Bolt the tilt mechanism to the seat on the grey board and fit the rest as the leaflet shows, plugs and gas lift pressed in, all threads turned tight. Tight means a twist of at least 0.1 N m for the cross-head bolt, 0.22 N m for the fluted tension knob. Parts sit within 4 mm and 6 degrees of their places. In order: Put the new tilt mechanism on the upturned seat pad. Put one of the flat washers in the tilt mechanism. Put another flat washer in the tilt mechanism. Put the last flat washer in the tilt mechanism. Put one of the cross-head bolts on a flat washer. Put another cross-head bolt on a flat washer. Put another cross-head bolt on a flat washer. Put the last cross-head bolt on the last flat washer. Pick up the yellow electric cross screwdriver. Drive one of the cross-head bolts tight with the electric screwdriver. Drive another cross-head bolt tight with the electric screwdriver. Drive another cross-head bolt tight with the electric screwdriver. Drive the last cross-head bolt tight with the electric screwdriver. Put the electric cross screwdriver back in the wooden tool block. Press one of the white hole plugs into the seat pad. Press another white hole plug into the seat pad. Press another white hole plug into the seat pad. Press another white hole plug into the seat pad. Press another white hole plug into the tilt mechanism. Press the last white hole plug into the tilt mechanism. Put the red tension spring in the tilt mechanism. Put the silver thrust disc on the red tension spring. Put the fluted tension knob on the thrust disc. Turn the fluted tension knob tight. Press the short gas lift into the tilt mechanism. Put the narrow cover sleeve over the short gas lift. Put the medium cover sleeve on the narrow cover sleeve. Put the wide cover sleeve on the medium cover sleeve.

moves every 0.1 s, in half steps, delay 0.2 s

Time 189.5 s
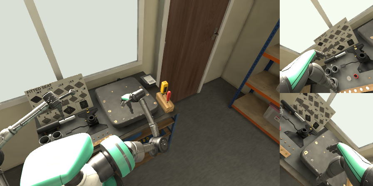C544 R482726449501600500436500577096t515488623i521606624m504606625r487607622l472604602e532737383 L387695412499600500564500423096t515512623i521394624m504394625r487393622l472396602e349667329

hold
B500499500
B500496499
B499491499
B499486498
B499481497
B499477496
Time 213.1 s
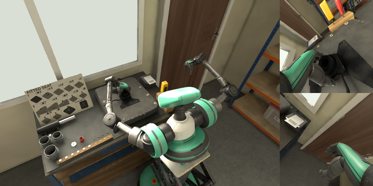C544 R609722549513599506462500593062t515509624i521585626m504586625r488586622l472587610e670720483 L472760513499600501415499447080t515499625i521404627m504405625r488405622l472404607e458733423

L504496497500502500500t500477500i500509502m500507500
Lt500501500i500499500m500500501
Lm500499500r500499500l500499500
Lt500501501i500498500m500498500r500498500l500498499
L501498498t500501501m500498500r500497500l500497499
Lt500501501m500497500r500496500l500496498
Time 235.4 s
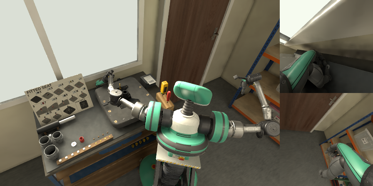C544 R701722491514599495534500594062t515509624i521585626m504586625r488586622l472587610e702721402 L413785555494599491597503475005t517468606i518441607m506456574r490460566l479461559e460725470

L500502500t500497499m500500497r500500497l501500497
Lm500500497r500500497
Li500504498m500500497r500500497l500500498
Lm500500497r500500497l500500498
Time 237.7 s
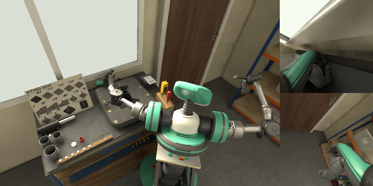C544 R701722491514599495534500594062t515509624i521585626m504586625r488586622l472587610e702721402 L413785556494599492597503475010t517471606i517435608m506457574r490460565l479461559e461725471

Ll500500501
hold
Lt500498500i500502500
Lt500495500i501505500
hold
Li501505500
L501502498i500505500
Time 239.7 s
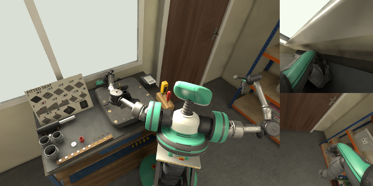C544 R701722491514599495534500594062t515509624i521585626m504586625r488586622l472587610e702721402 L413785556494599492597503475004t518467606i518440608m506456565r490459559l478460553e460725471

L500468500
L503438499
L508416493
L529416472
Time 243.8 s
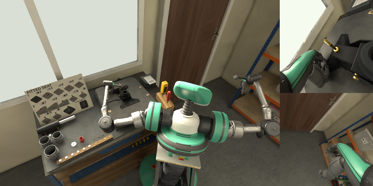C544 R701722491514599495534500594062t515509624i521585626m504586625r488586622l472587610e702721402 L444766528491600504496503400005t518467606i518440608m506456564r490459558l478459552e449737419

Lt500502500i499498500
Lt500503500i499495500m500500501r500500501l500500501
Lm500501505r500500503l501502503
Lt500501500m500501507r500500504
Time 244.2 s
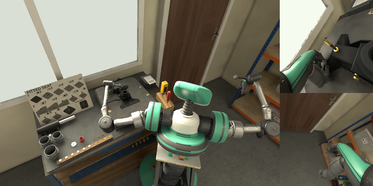C544 R701722491514599495534500594062t515509624i521585626m504586625r488586622l472587610e702721402 L444766528491600504496503400008t518470606i518438608m506455564r490459558l478459552e449737419

Lm500501507r500501502l500500502
L500494500m500500505r500500502l500500502
L501468503501494498500r500500502e499500511
L503442506501486498500t500502500i500498500r500500502l500500502e497494519
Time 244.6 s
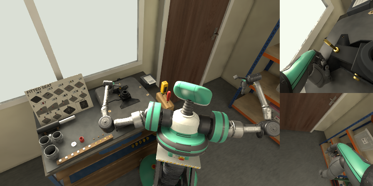C544 R701722491514599495534500594062t515509624i521585626m504586625r488586622l472587610e702721402 L444766528491600504496503400010t518471606i517435608m506457572r490459561l478460556e449737420

L509432516501476498500m500500501r500500502l500500502e495488529
L514434528501468498500r500500502e494480545
L519440540501462498500r500500502
L524452547501460498500l501500501
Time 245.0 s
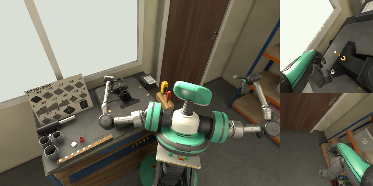C544 R701721491514599495534500594062t515509624i521585626m504586625r488586622l472587610e702721402 L446752531492600504513505401012t518472606i517433608m506457574r490459564l478460558e448734426

L529460555503462499500r500501501
L530468558504462497500r500501501
L531476560502462496500
L532484563501462498500
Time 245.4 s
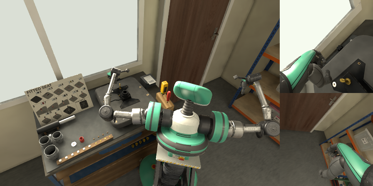C544 R701722491514599495534500594062t515509624i521585626m504586625r488586622l472587610e702721403 L451744542493600503541505409013t518473606i517433608m506457574r490460566l479460559e449727440

L533492564501462498500
L533498564503462499500
L533504564503462499500e535470578
L533510564504462497500e540468577
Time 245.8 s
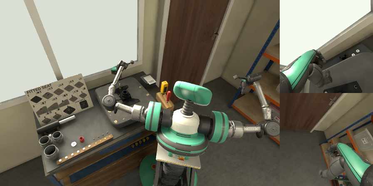C544 R701722491514599495534500594062t515509624i521585626m504586625r488586622l472587610e702721403 L459742558494600502568505427013t518473606i517433608m506457574r490460566l479460559e454720458

L533518564504462497500
L534528567501464498500
L539542574501474498500
L540558577501484498500
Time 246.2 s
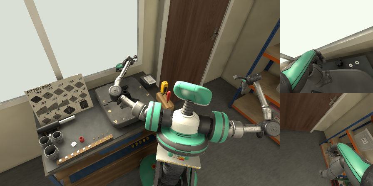C544 R701722491514599495534500594062t515509624i521585626m504586625r488586622l472587610e702721402 L466745570495600501584504446013t518473606i517433608m506457574r490460566l479460559e465715475

L537574570
L531586560
L522596547e546528537
L515600531
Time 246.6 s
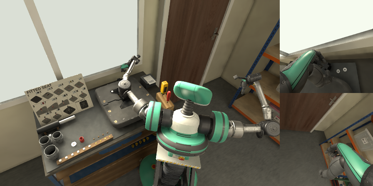C544 R701722491514599495534500594062t515509624i521585626m504586625r488586622l472587610e702721402 L474761586496600501588504452013t518473606i517433608m506457574r490460566l479460559e479718489

L506586517
L502564508
L499534502
hold
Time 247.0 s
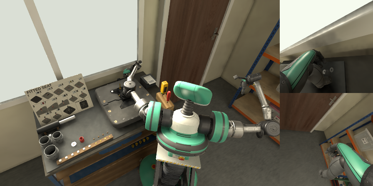C544 R701722491514599495534500594062t515509624i521585626m504586625r488586622l472587610e702721402 L476779590496600501588504452013t518473606i517433608m506457574r490460566l479460559e485725493

hold
hold
hold
L503502499
L505504498
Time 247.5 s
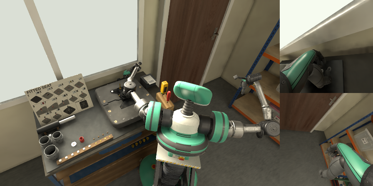C544 R701722491514599495534500594062t515509624i521585626m504586625r488586622l472587610e702721402 L476780590496600501587504452013t518473606i517433608m506457574r490460566l479460559e484725493

L505508498499500502500
L501508498
L500510500
L500510500
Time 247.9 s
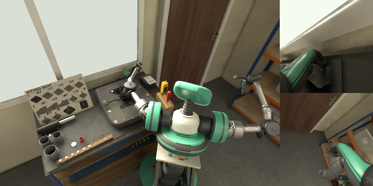C544 R701722491514599495534500594062t515509624i521585626m504586625r488586622l472587610e702721402 L477782590495600501587504452013t518473606i517433608m506457574r490460566l479460559e485726493

L500508500
L500508500
L500508500
L500508500
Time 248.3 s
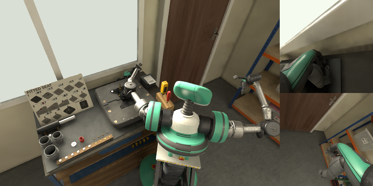C544 R701722491514599495534500594062t515509624i521585626m504586625r488586622l472587610e702721402 L477784590495600501587504452013t518473606i517433608m506457574r490460566l479460559e485727493

L500500500
hold
hold
L498498499t500501501
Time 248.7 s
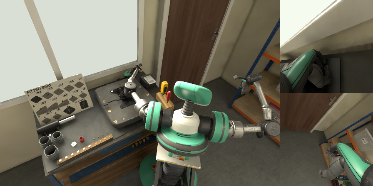C544 R701722491514599495534500594062t515509624i521585626m504586625r488586622l472587610e702721402 L477785590496600501587504452012t518472606i517433608m506457574r490460566l479460559e485727493

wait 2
L500500500t499498500i500503500
Lt500495500i501505500
Li501505500
Li500506500
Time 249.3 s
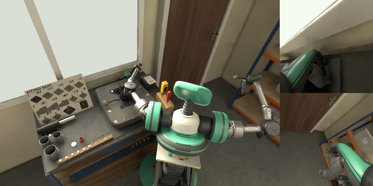C544 R701722491514599495534500594062t515509624i521585626m504586625r488586622l472587610e702721402 L477784590496600501587504452012t517472607i517435608m506457574r490460566l479460559e485727493

Lt500498500i500505500
Li500505500
Lt500502499i500501499
Lt500499499i501503498m500500499r500500499
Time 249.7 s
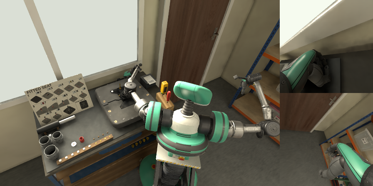C544 R701722491514599495534500594062t515509624i521585626m504586625r488586622l472587610e702721402 L477784590495600501587504452005t518468607i518440609m507457574r490460566l479460559e485727493

L500502500t501498498i501503497m500500497r500500497l500500497
Lt501496499i501504498
L500502500i500505498m500500497r500500497
Lt500497499m500500497r500500497l500500498
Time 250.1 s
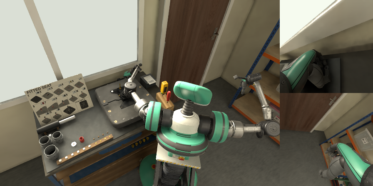C544 R701722491514599495534500594062t515509624i521585626m504586625r488586622l472587610e702721402 L477785590495600501587504452005t518468606i519441608m507457572r490460564l479460558e485727493

Lm500500497r500500497l501499498
Lm500500497r500500497l501499498
Lm500500497r500499498l500499498
hold
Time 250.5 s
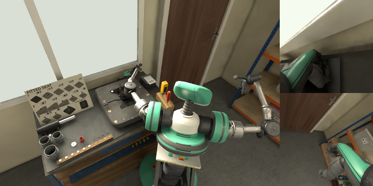C544 R701722491514599495534500594062t515509624i521585626m504586625r488586622l472587610e702721402 L477784590496600501587504452004t518468607i518441608m507457568r491460561l479460555e485727493

hold
L498490499m500499498r499499499l500500499
L498472499
L500444500
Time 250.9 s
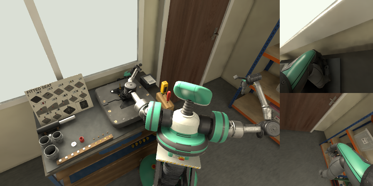C544 R701722491514599495534500594062t515509624i521585626m504586625r488586622l472587610e702721402 L477784590496600501587504452004t518468607i518441608m507456566r490459559l478459553e485727493

L500424496500502500500r500499499
L500414479500512500500
L497418460500524500500
L496432441500532500500
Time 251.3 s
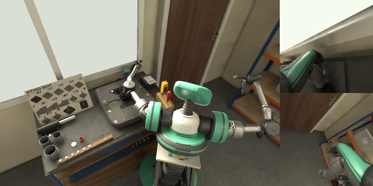C544 R701722491514599495534500594062t515509624i521585626m504586625r488586622l472587610e702721402 L477767588495600501584505446005t518468607i518441608m507456564r490458558l478459552e481722491

L496446429500536500500e420486426
L496462420498536499500e424492417
L497476414498536499500
L496490411498536499500
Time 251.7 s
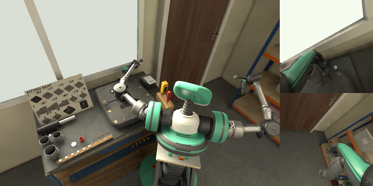C544 R701721491514599495534500594062t515509624i521585626m504586625r488586622l472587610e702720402 L476757574495600503570505429005t518468607i518441608m507456564r490458558l478459552e464719475

L494500410498536499500
L496510411499536497500
L496520416498534499500
L497524430498524499500
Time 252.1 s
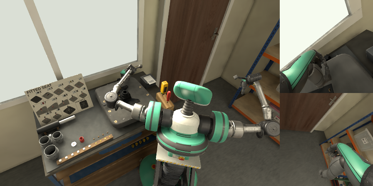C544 R701722491514599495534500594062t515509624i521585626m504586625r488586622l472587610e702720402 L475757555497600504549505413005t518468607i518441608m507456564r490458558l478459552e452723455

L498524449498514499500
L500516475t499497498i501505498
L499506493498502499500
hold
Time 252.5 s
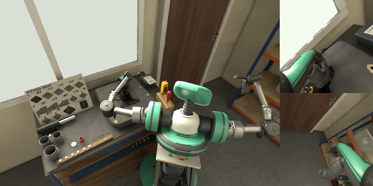C544 R701721491514599495534500594062t515509624i521585626m504586625r488586622l472587610e702720402 L474761544497600504538505408005t518468607i518441608m507456564r490458558l478459552e449725442

hold
L500512500
L501524498
L501524498
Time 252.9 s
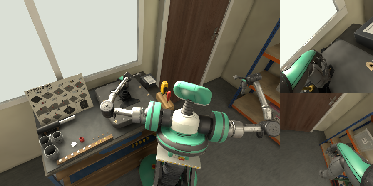C544 R701721491514599495534500594062t515509624i521585626m504586625r488586622l472587610e702720402 L475762544497600504538504407005t518468607i518441609m507456564r490458558l478459552e449725442

L500516500
L500510500
hold
hold
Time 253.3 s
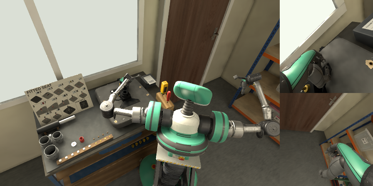C544 R701722491514599495534500594062t515509624i521585626m504586625r488586622l472587610e702720402 L475766544497600504538504407005t518468607i518441609m507456564r490458558l478459552e449726442

hold
Lt500499499i501503499
L500496500t501500500i500501500
Lt500501500i500499500
Lt500502500i500498500
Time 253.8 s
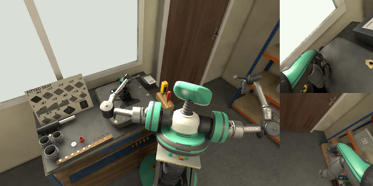C544 R701722491514599495534500594062t515509624i521585626m504586625r488586622l472587610e702720402 L475766544497600503538504408005t518468607i519441609m507456564r490458558l478459552e449725442

Lt499503500i499497500
Lt500503500i499495500m500501504r500500502l500500502
Lt500501500i499496499m500500506r500500504l500501503
Lm500501507r500501503
